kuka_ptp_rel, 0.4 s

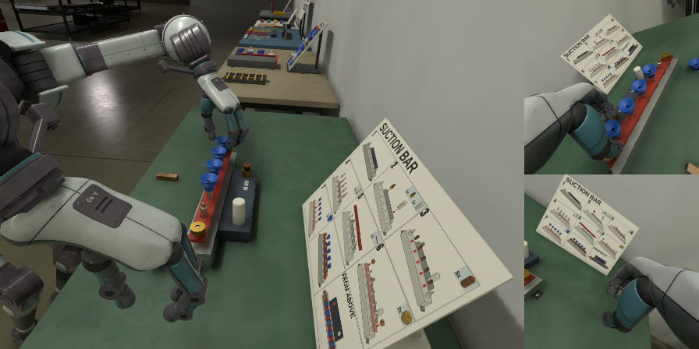R joints 132 51 -77 87 79 -73 22, 892 -282 183, 0 0 -100, 96 27 0, 38, tips 21 29 153, 34 87 155, 9 87 154. L joints 144 61 -95 116 77 -68 43, 740 227 132, 0 1 -100, -97 26 0, 51, tips 21 -22 153, 34 -94 154, 9 -94 154. Torso joints 271. Base. Camera 1069 -444 497, -25 80 -54, 94 33 5

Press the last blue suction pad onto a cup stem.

R: PTP_REL {A1 0.16, A2 0.05, A3 -1.58, A4 6.68, A5 -6.06, A6 -3.00, A7 14.61}
R: GRIP(52.8)
R: SET_thumb({thumb_x 0.0, thumb_y -7.2, thumb_z 0.0})
R: SET_index({index_x 0.3, index_y 6.4, index_z -0.1})
R: SET_middle({middle_x 0.0, middle_y 5.6, middle_z 0.0})
L: PTP_REL {A1 3.01, A2 1.48, A3 0.43, A4 -0.43, A5 4.65, A6 -0.77, A7 -5.07}
L: GRIP(50.0)
